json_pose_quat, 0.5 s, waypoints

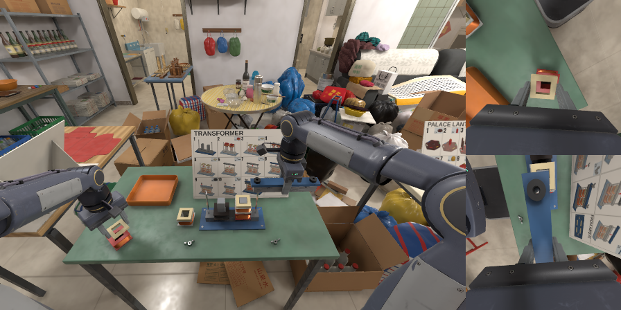R 471 -171 193, 0 0 -100, 100 1 0, 32. L 399 386 76, 0 0 -100, -81 59 0, 51. Base. Camera 61 0 627, 80 -1 -60, -1 -100 0
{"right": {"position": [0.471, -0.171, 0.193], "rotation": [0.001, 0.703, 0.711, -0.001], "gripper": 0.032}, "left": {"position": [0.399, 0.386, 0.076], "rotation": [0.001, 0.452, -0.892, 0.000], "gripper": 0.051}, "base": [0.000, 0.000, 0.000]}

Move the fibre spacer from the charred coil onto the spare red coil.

{"right": {"position": [0.470, -0.171, 0.198], "rotation": [0.002, 0.703, 0.711, -0.001], "gripper": 0.019}, "left": {"position": [0.396, 0.400, 0.069], "rotation": [-0.001, 0.440, -0.898, -0.001], "gripper": 0.039}}
